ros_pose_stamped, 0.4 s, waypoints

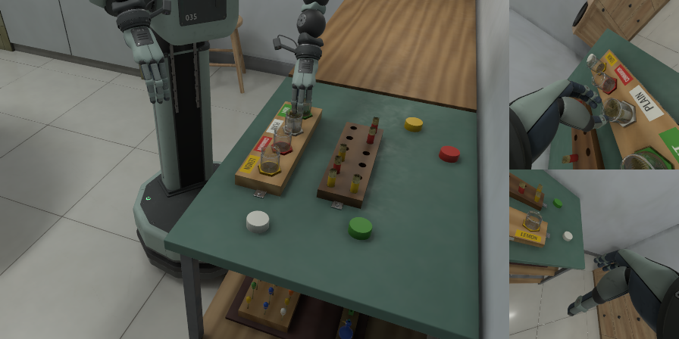R 492 -264 231, 0 0 -100, 100 0 0, 81, tips 13 -10 103, 18 89 104, 3 90 105, -11 90 102. L 507 88 103, 5 1 -100, -78 63 -3, 23, tips 12 -21 105, 20 -58 106, 5 -57 106, -9 -34 52. Base. Camera 1320 -500 667, -69 39 -61, 48 88 3
right_pose: {position: {x: 0.4923, y: -0.2645, z: 0.2312}, orientation: {x: -0.707, y: -0.707, z: 0.000, w: 0.001}}
right_gripper: {position: 0.0806}
right_thumb: {thumb_x: 0.0125, thumb_y: -0.0103, thumb_z: 0.1033}
right_index: {index_x: 0.0178, index_y: 0.0890, index_z: 0.1043}
right_middle: {middle_x: 0.0033, middle_y: 0.0896, middle_z: 0.1053}
right_ring: {ring_x: -0.0106, ring_y: 0.0899, ring_z: 0.1022}
left_pose: {position: {x: 0.5068, y: 0.0877, z: 0.1031}, orientation: {x: -0.432, y: 0.901, z: -0.007, w: 0.023}}
left_gripper: {position: 0.0235}
left_thumb: {thumb_x: 0.0119, thumb_y: -0.0215, thumb_z: 0.1049}
left_index: {index_x: 0.0199, index_y: -0.0578, index_z: 0.1059}
left_middle: {middle_x: 0.0052, middle_y: -0.0573, middle_z: 0.1056}
left_ring: {ring_x: -0.0087, ring_y: -0.0344, ring_z: 0.0522}
base: {forward: 0.0000, left: 0.0000, turn_left: 0.000}

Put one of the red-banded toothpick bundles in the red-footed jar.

right_pose: {position: {x: 0.4918, y: -0.2643, z: 0.2315}, orientation: {x: -0.707, y: -0.707, z: 0.001, w: 0.002}}
left_pose: {position: {x: 0.5535, y: 0.0857, z: 0.1161}, orientation: {x: -0.492, y: 0.871, z: -0.005, w: 0.017}}
left_gripper: {position: 0.0332}
left_thumb: {thumb_x: 0.0129, thumb_y: -0.0161, thumb_z: 0.1044}
left_index: {index_x: 0.0196, index_y: -0.0621, index_z: 0.1055}
left_middle: {middle_x: 0.0052, middle_y: -0.0624, middle_z: 0.1056}
left_ring: {ring_x: -0.0087, ring_y: -0.0340, ring_z: 0.0547}
base: {forward: 0.0000, left: -0.0001, turn_left: 0.000}
